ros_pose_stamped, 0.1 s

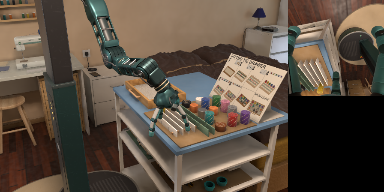R 177 -508 178, 0 0 -100, -72 70 0, 148, tips 0 -84 153, 73 42 153, -73 42 153. Base. Camera -345 -1336 724, 42 82 -39, 88 -47 -3
pose: {position: {x: 0.1775, y: -0.5077, z: 0.1785}, orientation: {x: 0.388, y: -0.922, z: 0.001, w: 0.001}}
gripper: {position: 0.1478}
thumb: {thumb_x: 0.0000, thumb_y: -0.0842, thumb_z: 0.1525}
index: {index_x: 0.0727, index_y: 0.0420, index_z: 0.1526}
middle: {middle_x: -0.0727, middle_y: 0.0420, middle_z: 0.1526}
base: {forward: 0.0000, left: 0.0000, turn_left: 0.000}

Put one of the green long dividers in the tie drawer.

pose: {position: {x: 0.1774, y: -0.5075, z: 0.1786}, orientation: {x: 0.388, y: -0.922, z: 0.001, w: 0.000}}
base: {forward: -0.0008, left: 0.0000, turn_left: 0.109}
